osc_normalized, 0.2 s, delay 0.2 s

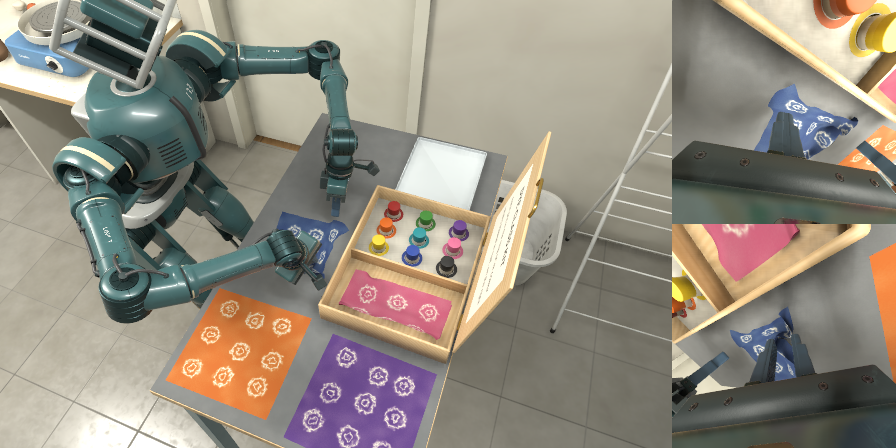R 482 -113 62, -1 43 -90, -25 -88 -41, 22. L 477 65 58, -3 -24 -97, 29 -93 22, 0. Base. Camera 845 -687 1091, -27 55 -79, 92 39 -5

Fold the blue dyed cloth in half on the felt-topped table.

[-0.042, -0.013, 0.033, -0.013, 0.078, -0.172, -0.37, -0.046, 0.022, 0.028, -0.018, 0.065, 0.184, 0.31, 0.000, 0.000, 0.000]
